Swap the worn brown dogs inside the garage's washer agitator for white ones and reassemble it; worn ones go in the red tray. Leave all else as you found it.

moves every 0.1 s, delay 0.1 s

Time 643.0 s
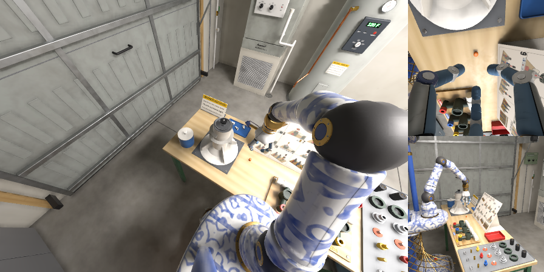C556 R568649337500600500596500528043t500470647i526515647m474515647e553539273

R487465506500520500500
R486466507500519500500
R485467507500519500500
R484467507500519500500
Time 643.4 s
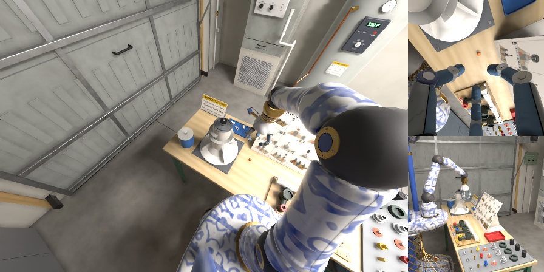C556 R562634339500600501600500500043t500470647i526515647m474515647e550536267

R483468507500519500500
R482469508500519500500
R480469509500520500500
R479471510500520501500
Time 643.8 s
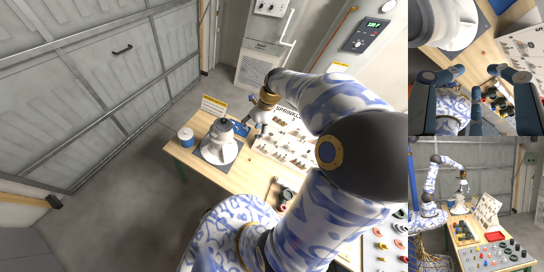C556 R556623342501600501597500476043t500470647i526515647m474515647e548535265

R477473510500519501500
R476475510499519500500
R474477511500519500500
R472480513500520500500
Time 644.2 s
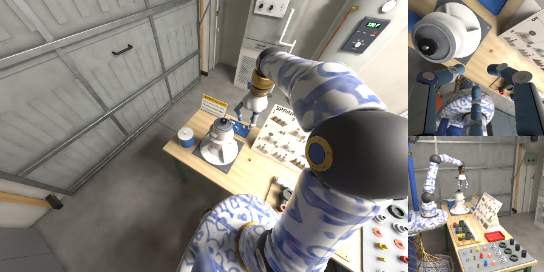C556 R545610346500600500585500447043t500470647i526515647m474515647e544536267

R469485513500520500500
R467492514500519500500
R467501514500519501500
R470508513500519501500
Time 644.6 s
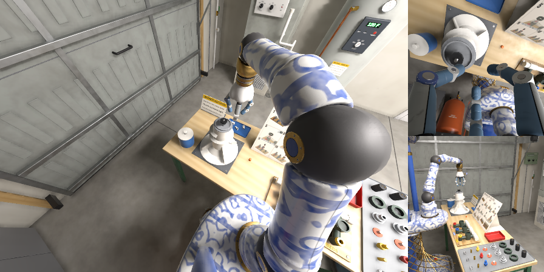C556 R533606351501600500569499428043t500470647i526515647m474515647e541538270

R477514510501516500500
R484515507501512500500
R492510503500507500500
hold
